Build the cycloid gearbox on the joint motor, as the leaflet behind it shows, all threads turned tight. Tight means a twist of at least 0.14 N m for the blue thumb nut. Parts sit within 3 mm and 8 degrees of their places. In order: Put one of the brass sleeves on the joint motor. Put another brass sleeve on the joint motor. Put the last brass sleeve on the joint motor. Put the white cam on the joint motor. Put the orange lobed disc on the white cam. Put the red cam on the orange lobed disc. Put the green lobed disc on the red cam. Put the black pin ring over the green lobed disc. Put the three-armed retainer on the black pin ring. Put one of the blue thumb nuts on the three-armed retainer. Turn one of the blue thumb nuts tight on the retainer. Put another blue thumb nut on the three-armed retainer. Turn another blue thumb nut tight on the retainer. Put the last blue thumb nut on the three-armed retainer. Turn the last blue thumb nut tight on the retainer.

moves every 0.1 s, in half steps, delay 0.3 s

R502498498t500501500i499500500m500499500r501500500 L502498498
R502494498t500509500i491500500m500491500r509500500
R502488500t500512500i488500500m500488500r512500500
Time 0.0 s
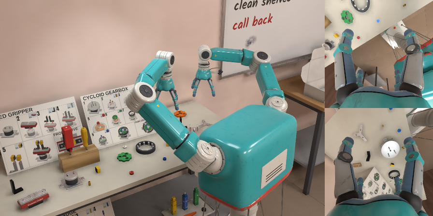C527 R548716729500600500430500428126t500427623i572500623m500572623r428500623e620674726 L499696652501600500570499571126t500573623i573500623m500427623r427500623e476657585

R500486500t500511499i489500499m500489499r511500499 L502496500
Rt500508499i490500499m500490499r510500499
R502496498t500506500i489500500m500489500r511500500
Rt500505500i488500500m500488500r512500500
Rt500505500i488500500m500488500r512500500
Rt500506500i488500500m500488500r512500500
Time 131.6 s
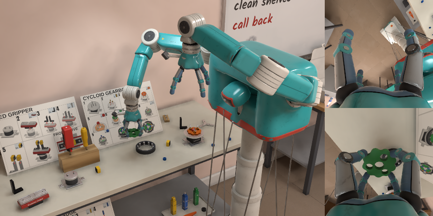C527 R459745672500600500559500581071t500458623i540500623m500543623r458500623e483642719 L521632556500600501449499586126t500573623i573500623m500427623r427500623e574605515

Rm498490499
Rm498490499
Ri492500499m498489499r511500499
Rt500507499i491500498m498488498r512500498
Ri490500498m498487498 B494500500
Rm498487498 B483500501
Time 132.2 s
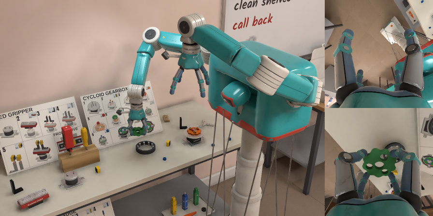C527 R463744672499600500562500578071t500458623i540500623m500543623r458500623e484640721 L521632556500600501449499586126t500573623i573500623m500427623r427500623e574605515

Rt500506499i491500499m498488498 B471500501
Ri492500499m498488498 B461500500
Rm498489498r511500498 B452500500
Rm498489498 B444500501
Rm498489499 B438500502
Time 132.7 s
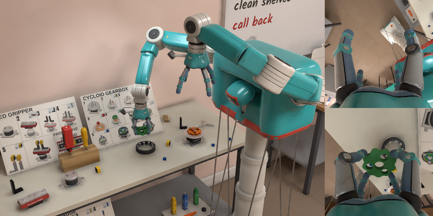C527 R470744676500600500562500579071t500458623i540500623m500543623r458500623e490640724 L529633560501600501449499586126t500573623i573500623m500427623r427500623e581605518

Rm498489499 B435500503
Rm498489499 B434500504
Rm498488498 B436500504
Rm498488498 B441500504
Rm498488498 B448500504
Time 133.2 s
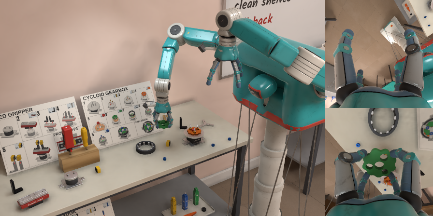C527 R498744692500600500562500579071t500458623i540500623m500543623r458500623e515640739 L557632577500600501448499586126t500573623i573500623m500427623r427500623e607605534

Rm498489499 B456500504
Rm498489499 B467500503
Ri492500499m497489499 B479501502
Rm497488498r512500498 B490501502
Rm497488498
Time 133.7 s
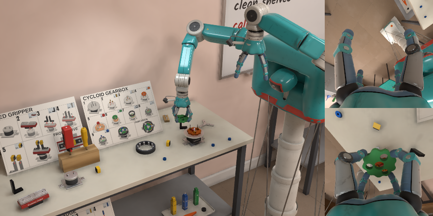C527 R520744705499600500561501579071t500458623i540500623m500543623r458500623e540640754 L580632590500600501447499585126t500573623i573500623m500427623r427500623e633605549

Rm497488498
Rm497488498
Rm497489498
Rm497489498
Rm497489498
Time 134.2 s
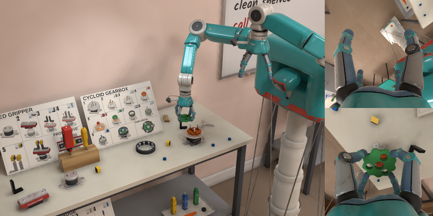C527 R523744707500600500561500580071t500458623i540500623m500543623r458500623e544640757 L584633592500600501447499585126t500573623i573500623m500427623r427500623e639605552

Rm497488498
Ri493500499m497488499
Rm497488499
R504498501m497488498 B500500500
R509506504500504500500m497488498
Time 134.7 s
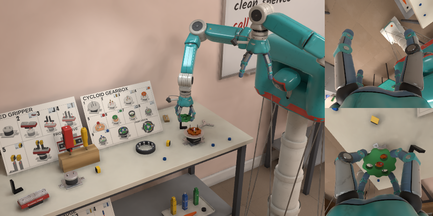C527 R524744707500600500561500580071t500458623i540500623m500543623r458500623e544640756 L584632592500600501447499585126t500573623i573500623m500427623r427500623e639605552

R518516506500508498500m497488498
R527524510500514498500m497488498
R534528513500518500500t500506500m497488498
R534528513500518502500m497488498
R527524510500516500500m497488498
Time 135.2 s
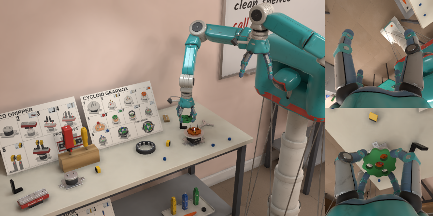C527 R526747708500600500564500577071t500458623i540500623m500543623r458500623e544641757 L584632592500600501447499585126t500573623i573500623m500427623r427500623e639605552

R520518508500512500500m497489498r511500498
R513510505500508500500t500505499m497489498r510500498
R509504504i494500499m497490499r510500499
Rm497490499r509500499
Rm497490498r512500498
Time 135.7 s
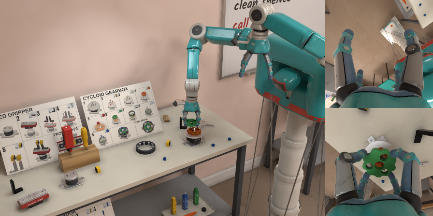C527 R533754711500600500574500567071t500458623i540500623m500543623r458500623e544645758 L584632593500600501447499585126t500573623i573500623m500427623r427500623e639605552

Rt500506499i493500499m497488498r513500498
Rm497488498
Rm497488498
Rm497488498r511500498
Rm497489498
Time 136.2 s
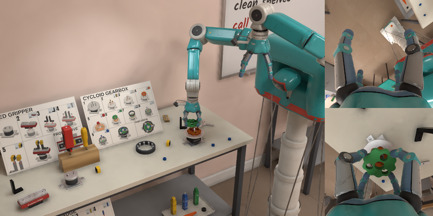C527 R534754711500600500575500567071t500458623i540500623m500543623r458500623e544646758 L584632593500600501447499585126t500573623i573500623m500427623r427500623e639605552

R502498500m497489498
R506500499m497489498
R512504499m497489499
R514504499500502500500i494500499m497489499
R512506499m497489499
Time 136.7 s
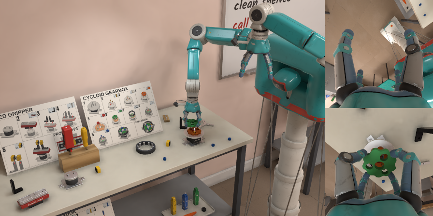C527 R534754711500600500575500567071t500458623i540500623m500543623r458500623e544646758 L584632593500600501447499585126t500573623i573500623m500427623r427500623e639605552

R508508500t500505499m497489498
R504510501m497489498
R502510500i493500499m497489498r512500498
R500512500t500506500i492500499m497488499r513500498
R500512500t500507500i491500499m496487499r514500498
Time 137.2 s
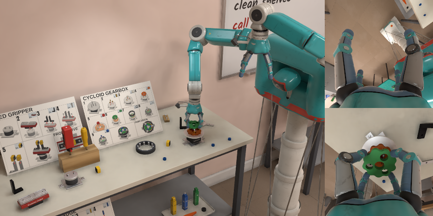C527 R536756711500600500575500566071t500458623i540500623m500543623r458500623e544648757 L584632593500600501447499585126t500573623i573500623m500427623r427500623e639605552

R500512502t500507499m496487498
R502508502i492500499m496488498r511500498
R502506500t500505499i493500499m496489499r510500499
Ri494500499m496490499r509500499
Rm496490499
